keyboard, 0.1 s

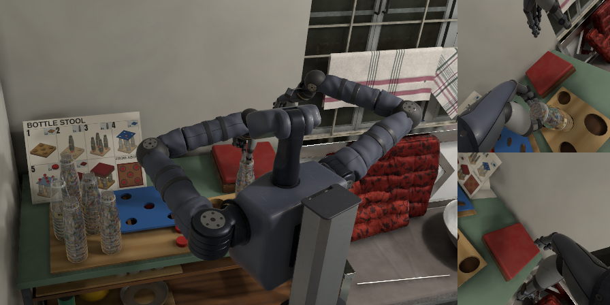R 251 940 1733, 0 100 0, -62 0 79, 96, tips 15 -12 123, 21 106 124, 4 106 125, -13 107 122, -28 104 102. L 113 981 1545, 0 100 0, 9 0 -100, 29, tips 15 -23 124, 24 -67 126, 6 -68 126, -10 -43 56, -22 -42 51. Base. Camera 1255, 3 53 85, 100 -5 0

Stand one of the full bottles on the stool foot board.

L> x15
